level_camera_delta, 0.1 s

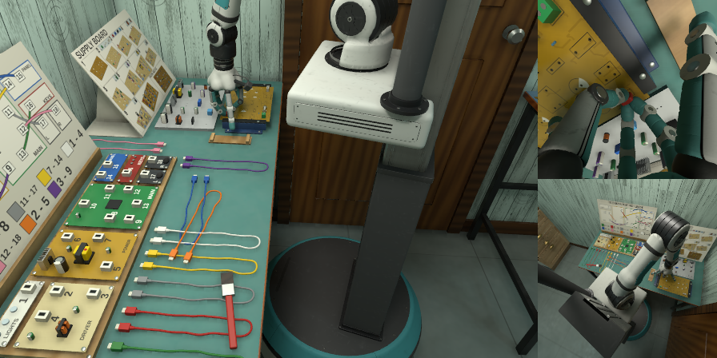R -128 633 1143, 0 100 0, -100 0 7, 5, tips 0 -11 145, 100 -32 140, 6 8 146, -6 9 145, -100 -32 140. Base. Camera 1461, 1 62 78, 100 -1 0

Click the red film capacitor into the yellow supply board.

R500500500500500500497t500521485i501500500m489484487r509485489l499500500
